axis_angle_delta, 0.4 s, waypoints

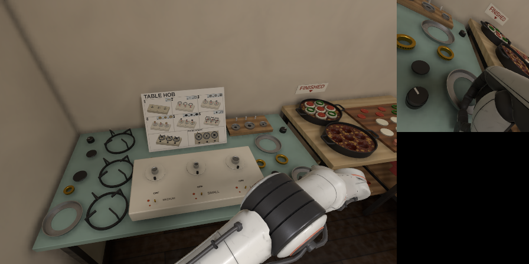R 395 -707 5, 0 -1 -100, 83 -56 0, 0, tips 24 55 154, 26 75 157, 9 64 90, -14 61 80, -31 60 72. Base. Camera 45 -148 762, 73 -15 -67, -20 -98 0

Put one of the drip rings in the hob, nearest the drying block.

position: 0.4 0.6 5.9; rotation: -0.06 0.01 -1.00 5.8; thumb: 0.1 1.0 -0.4; index: 0.1 -1.0 -0.6; middle: 0.0 0.0 -0.1; ring: -0.1 0.1 -0.1; little: 0.1 0.0 0.0
